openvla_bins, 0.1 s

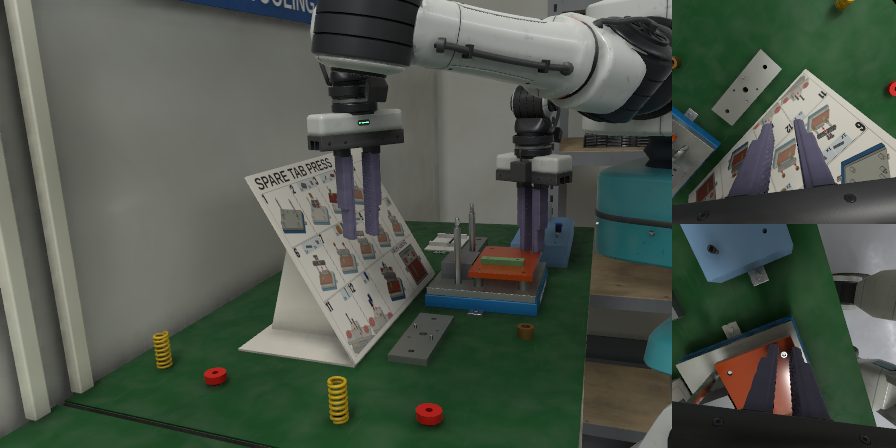R 363 38 1087, 7 97 22, 59 14 -79, 15. L 36 6 850, 6 97 22, -89 15 -43, 26. Base. Camera 370, -6 -97 -22

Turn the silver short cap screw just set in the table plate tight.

128 128 129 128 127 128 0 128 128 128 128 128 128 51 128 128 128
